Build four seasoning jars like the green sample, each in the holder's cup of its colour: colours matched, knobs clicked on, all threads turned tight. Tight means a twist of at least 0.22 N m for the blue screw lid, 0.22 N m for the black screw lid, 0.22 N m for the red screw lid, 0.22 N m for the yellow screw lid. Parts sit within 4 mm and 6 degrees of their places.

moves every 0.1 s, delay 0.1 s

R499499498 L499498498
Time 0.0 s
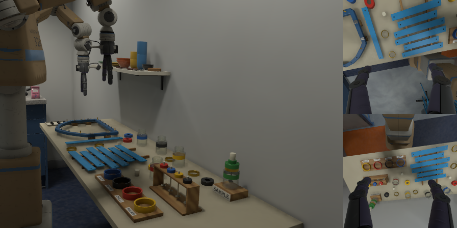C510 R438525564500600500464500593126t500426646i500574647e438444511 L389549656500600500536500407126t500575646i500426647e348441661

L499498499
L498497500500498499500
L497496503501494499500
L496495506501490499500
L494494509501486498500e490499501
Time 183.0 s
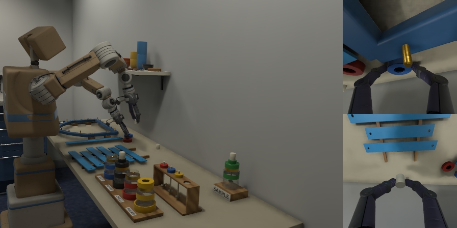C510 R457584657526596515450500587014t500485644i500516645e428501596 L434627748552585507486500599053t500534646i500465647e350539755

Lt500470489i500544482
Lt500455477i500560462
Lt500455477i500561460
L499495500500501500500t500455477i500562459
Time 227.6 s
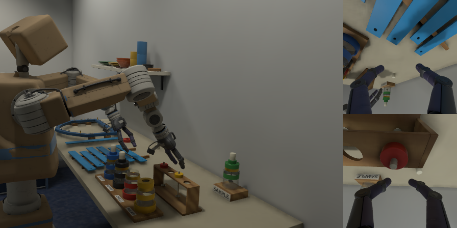C510 R512606557545585527450500586038t500472646i500527646e474521492 L457606607550585487526500597072t500544646i500456646e376532646

B508539500
B509546500
R499498500 B510552500
B511557500
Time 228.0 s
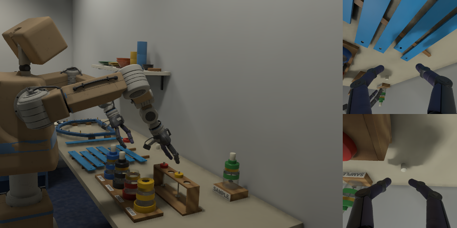C510 R506606574545585526450500586038t500472646i500527646e468521508 L451606624550585487526500597072t500544646i500456646e371532662

B512561500
B513566500
B513568500
B513570500
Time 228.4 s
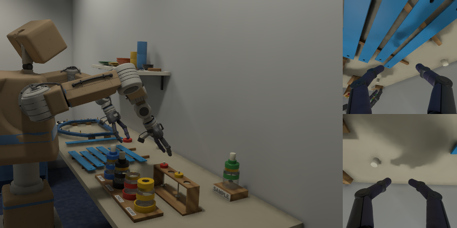C510 R497606599545585526450500586038t500472646i500527646e460521533 L442606649550585486526500597072t500544646i500456646e362532687

B514571500
B514571500
B513569500
B513566500
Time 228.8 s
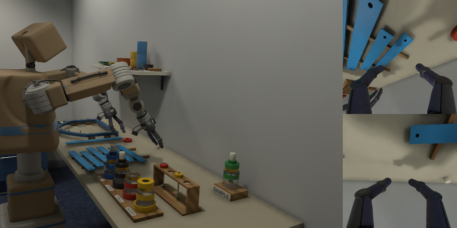C510 R487606629545585526450500586038t500472646i500527646e449521562 L432606678550585486526500597072t500544646i500456646e352532716

B512563500
B511561500
B510554500
B510548500
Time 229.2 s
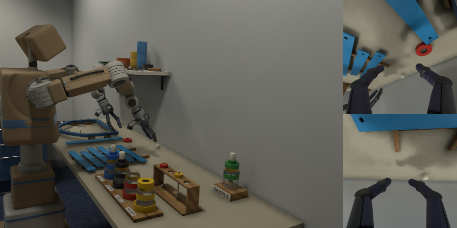C510 R478606655545585526450500586038t500472646i500527646e440521588 L423606705550585486526500597072t500544646i500456646e343532742

B508541500
B506534500
B505527500
B504519500
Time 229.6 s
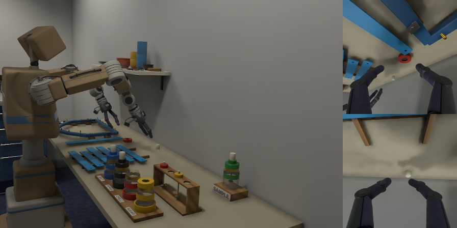C510 R472606672545585526450500587038t500472646i500527646e434521605 L417606722550585486526500597072t500544646i500456646e337532760

B502510500
hold
hold
hold
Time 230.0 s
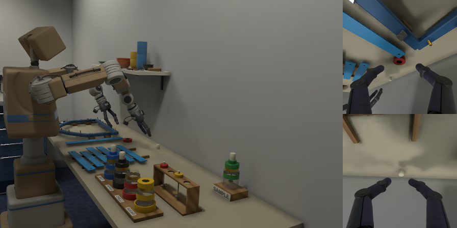C510 R470606678545585526450500586038t500472646i500527646e432521610 L415606727550585486526500597072t500544646i500456646e335532765

hold
hold
hold
hold
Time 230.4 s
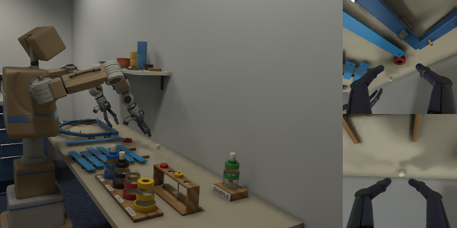C510 R470606677545585526450500586038t500472646i500527646e432521611 L415606727550585486526500597072t500544646i500456646e335532765

R505505503
R512513508
R518519513
R519521514e498531518
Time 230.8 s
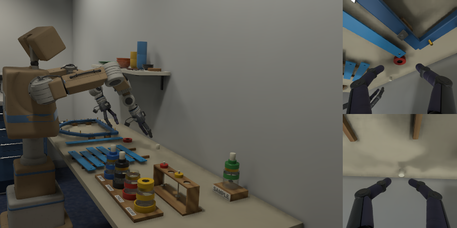C510 R473609679545585526450500587038t500472646i500527646e432524613 L415606727550585486526500597072t500544646i500456646e335532765

R515517511
R510512507
R505505503
hold
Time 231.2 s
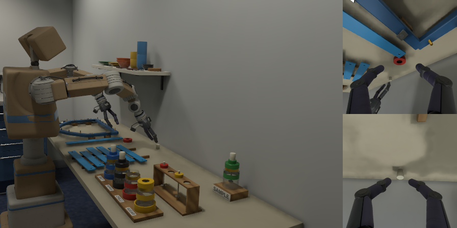C510 R479616684545585526450500586038t500472646i500527646e431534619 L415606727550585486526500597072t500544646i500456646e335532765

hold
hold
R504507501
R508515505
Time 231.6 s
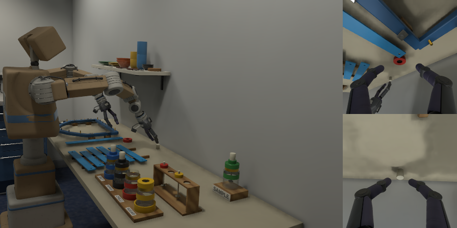C510 R480618685545585526450500586038t500472646i500527646e431534619 L415606727550585486526500597072t500544646i500456646e335532765

R509518506
R508515504
R504509501
hold
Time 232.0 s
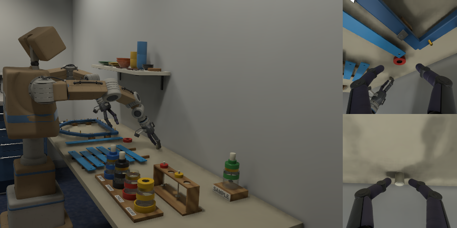C510 R484625688545585526450500586038t500472646i500527646e428542625 L415606727550585486526500597072t500544646i500456646e335532765

R499499498
hold
hold
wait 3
R498499497
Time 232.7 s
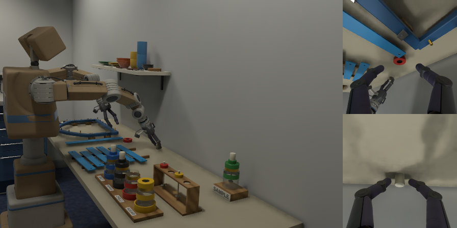C510 R484626688545585526450500586038t500472646i500527646e427543625 L415606727550585486526500597072t500544646i500456646e335532765

hold
hold
hold
Rt500512500i500489500
hold
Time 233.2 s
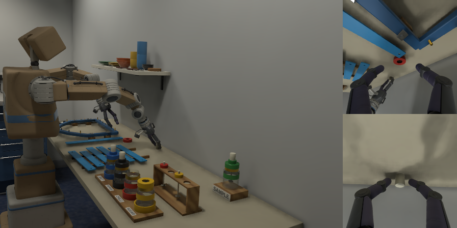C510 R484626688545585526450500586037t500473646i500527646e428543625 L415606727550585486526500597072t500544646i500456646e335532765

Rt500511500i500488500
Rt500511496i500484494
Rt500526486i500463478
Rt500537475i500449460
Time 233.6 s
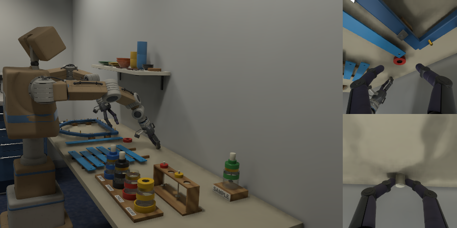C510 R484626688545585526450500586017t500484646i500517646e428543625 L415606727550585486526500597072t500544646i500456646e335532765

R497491496500494501500t500534478i500453465 L508499496
R493477494499485502500t500534479i500452465e513484480 L523499491
R487464489498478502500t500534479i500451464e517471467 L534506486
R479457484498472502500t500534478i500450462e516463458 L536517485
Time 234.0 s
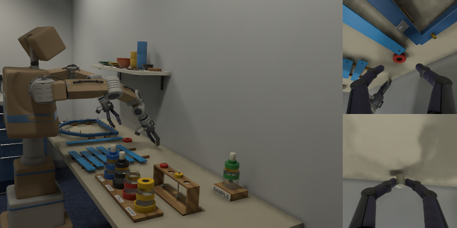C510 R482620687540586531438500579015t500486645i500517646e430540620 L421606725550585486526501597072t500544646i500456646e339532763

R472454481499472502500e511460456 L528526489
R469453480500476501500 L515530494
R469453481501479501500 L505524497
R469453482501481500500 L500512499
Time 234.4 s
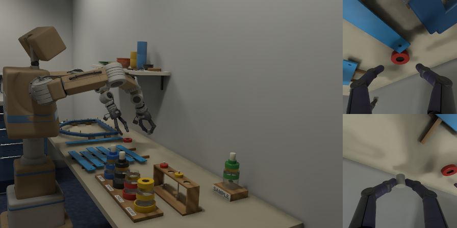C510 R471601679526587543414500551015t500486645i500517646e436523601 L432618722550586486526501597072t500544646i500456646e349539755

R471456482501483500500
R476464485502484500500 L498499500
R484476490502488500500
R492488495501494500500
